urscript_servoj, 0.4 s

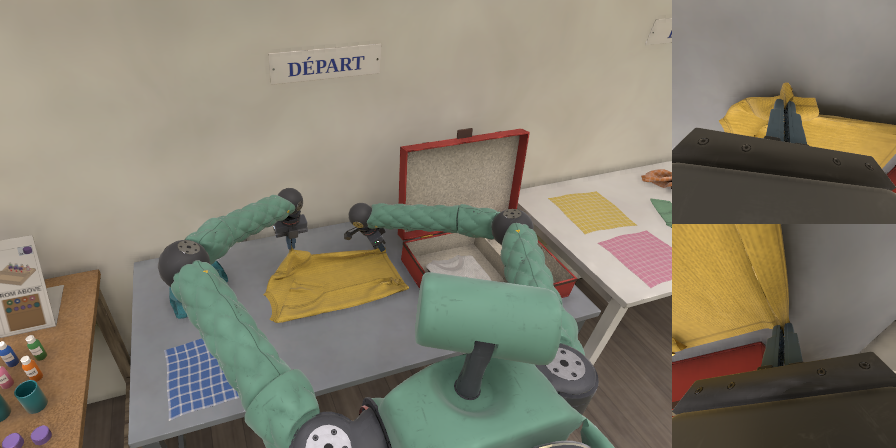R joints 89 31 -103 81 -110 95 -39, 923 -246 38, 6 -47 -88, 100 2 6, 4. L joints 100 24 -112 76 -81 71 -131, 959 96 108, 10 0 -99, 0 -100 0, 3. Torso joints 621. Base. Camera -269 357 1192, 74 -26 -62, -32 -95 1
servoj([1.5448, 0.5455, -1.7911, 1.4054, -1.9224, 1.6652, -0.6817]) # right
rq_move(246) # right
servoj([1.7527, 0.4227, -1.9622, 1.3264, -1.4157, 1.2342, -2.2794]) # left
rq_move(247) # left
set_torso([0.621])
set_base([0.000, 0.000, 0.0000])

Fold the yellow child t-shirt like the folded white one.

servoj([1.5536, 0.5927, -1.7914, 1.5043, -1.9775, 1.6243, -0.6248]) # right
rq_move(241) # right
servoj([1.8241, 0.5106, -2.0129, 1.5890, -1.6413, 1.1014, -2.0289]) # left
rq_move(255) # left
set_base([0.000, 0.000, -0.0003])
